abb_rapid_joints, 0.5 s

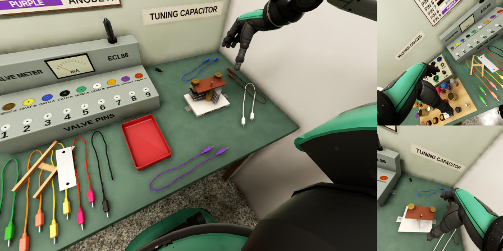R joints 67 101 -49 126 77 -61 56, 459 -368 1010, 9 19 -98, 94 -33 2, 96, tips 15 -12 123, 21 106 124, 4 106 125, -13 107 122, -28 104 102. L joints 85 127 -51 140 105 -66 20, 320 378 1071, 0 0 -100, -100 0 0, 96, tips 15 12 123, 21 -106 124, 4 -106 125, -13 -107 122, -28 -104 102. Torso joints 219. Base. Head -28 47. Camera 135 -37 1257, 48 -32 -82, -46 -89 7
T_ROB_R: MoveAbsJ [66.7,100.8,-49.1,126.4,77.2,-60.9,56.5], vmax, fine, tool0;
T_ROB_R: g_MoveTo 96.0;
T_ROB_R: Set_thumb [14.9,-12.0,123.1];
T_ROB_R: Set_index [21.1,105.6,124.2];
T_ROB_R: Set_middle [3.9,106.3,125.3];
T_ROB_R: Set_ring [-12.5,106.7,121.6];
T_ROB_R: Set_little [-28.1,104.4,102.2];
T_ROB_L: MoveAbsJ [85.4,127.4,-51.1,140.0,105.4,-65.9,19.6], vmax, fine, tool0;
T_ROB_L: g_MoveTo 96.0;
T_ROB_L: Set_thumb [15.1,12.0,123.1];
T_ROB_L: Set_index [21.1,-105.7,124.2];
T_ROB_L: Set_middle [4.0,-106.2,125.3];
T_ROB_L: Set_ring [-12.5,-106.9,121.5];
T_ROB_L: Set_little [-28.1,-104.4,102.2];
Set_torso [218.6];
Set_base [0.0,0.0,0.0];
Set_head [-27.6,47.0];

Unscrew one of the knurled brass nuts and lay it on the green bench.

T_ROB_R: MoveAbsJ [82.1,91.8,-65.8,125.9,73.1,-63.3,53.8], vmax, fine, tool0;
T_ROB_L: MoveAbsJ [85.5,127.4,-50.9,140.0,105.5,-66.1,19.6], vmax, fine, tool0;
Set_torso [217.6];
Set_base [-0.1,0.0,0.0];
